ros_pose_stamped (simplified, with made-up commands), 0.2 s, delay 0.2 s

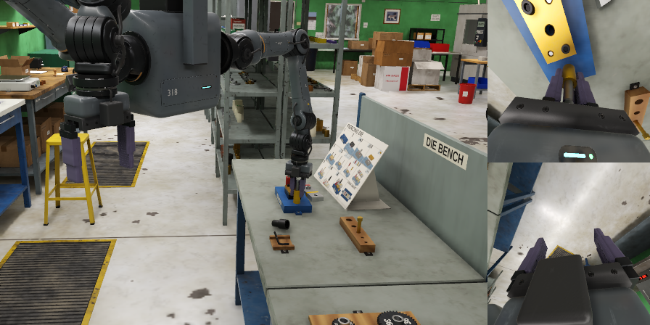R 353 -497 480, 0 0 -100, 0 -100 0, 94. L 115 567 72, 0 0 -100, 97 23 0, 26. Base. Camera 1008 -969 730, -58 76 -29, 79 61 3
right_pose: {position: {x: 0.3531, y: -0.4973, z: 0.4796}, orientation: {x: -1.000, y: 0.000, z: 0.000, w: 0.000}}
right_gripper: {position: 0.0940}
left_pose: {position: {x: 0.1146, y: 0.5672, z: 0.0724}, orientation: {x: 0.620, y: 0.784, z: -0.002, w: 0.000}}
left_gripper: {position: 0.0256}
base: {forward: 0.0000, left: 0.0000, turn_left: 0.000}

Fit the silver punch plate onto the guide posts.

right_pose: {position: {x: 0.3530, y: -0.4974, z: 0.4798}, orientation: {x: -1.000, y: 0.000, z: 0.000, w: 0.000}}
left_pose: {position: {x: 0.1146, y: 0.5672, z: 0.0714}, orientation: {x: 0.620, y: 0.784, z: -0.002, w: 0.000}}
left_gripper: {position: 0.0407}
base: {forward: 0.0000, left: 0.0001, turn_left: 0.000}
